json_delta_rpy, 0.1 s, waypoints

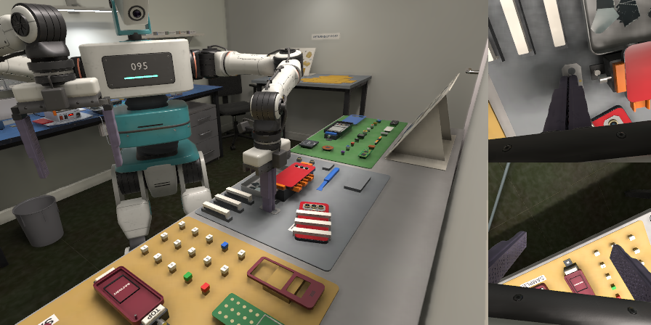R 520 -130 191, 0 0 -100, 0 100 0, 128. L 539 266 14, 0 1 -100, -53 85 1, 1. Camera 1133 39 417, -88 25 -40, 29 96 -5

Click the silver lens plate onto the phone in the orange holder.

{"right": {"position": {"x": 1.0, "y": -0.3, "z": -0.9}, "rotation": {"roll": 0.0, "pitch": 0.1, "yaw": 0.0}}, "left": {"position": {"x": 7.0, "y": -12.9, "z": -4.0}, "rotation": {"roll": -0.6, "pitch": -0.1, "yaw": -0.4}, "grip": 0.05}}
